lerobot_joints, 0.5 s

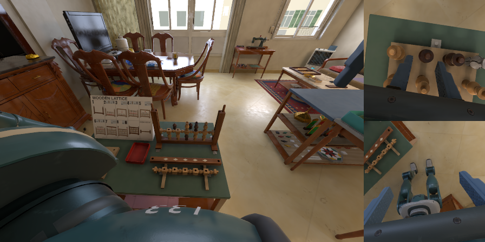R joints 152 27 -121 89 -38 97 -131, 393 -138 590, 0 0 -100, 0 -100 0, 110. L joints 51 100 -111 81 -109 39 -64, 121 728 84, -18 39 -90, 92 40 -1, 38. Torso joints 485. Base. Head 31 41. Camera 102 44 662, 65 39 -65, 52 -86 0
{"right_j1.pos": 152.2, "right_j2.pos": 27.1, "right_j3.pos": -121.0, "right_j4.pos": 88.9, "right_j5.pos": -37.7, "right_j6.pos": 96.8, "right_j7.pos": -130.5, "right_grip.pos": 100, "left_j1.pos": 51.4, "left_j2.pos": 99.5, "left_j3.pos": -110.6, "left_j4.pos": 81.5, "left_j5.pos": -108.6, "left_j6.pos": 39.2, "left_j7.pos": -64.0, "left_grip.pos": 35, "t1.pos": 485.2, "forward.pos": 0.0, "left.pos": 0.0, "turn_left.pos": 0.0, "pan.pos": 31.0, "tilt.pos": 40.5}

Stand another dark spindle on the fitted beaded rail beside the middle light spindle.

{"right_j1.pos": 152.2, "right_j2.pos": 27.0, "right_j3.pos": -121.0, "right_j4.pos": 88.9, "right_j5.pos": -37.7, "right_j6.pos": 96.8, "right_j7.pos": -130.6, "right_grip.pos": 100, "left_j1.pos": 49.4, "left_j2.pos": 94.8, "left_j3.pos": -113.6, "left_j4.pos": 75.1, "left_j5.pos": -104.7, "left_j6.pos": 34.3, "left_j7.pos": -65.3, "left_grip.pos": 35, "t1.pos": 485.2, "forward.pos": -0.2, "left.pos": 0.1, "turn_left.pos": 0.0, "pan.pos": 31.0, "tilt.pos": 40.5}
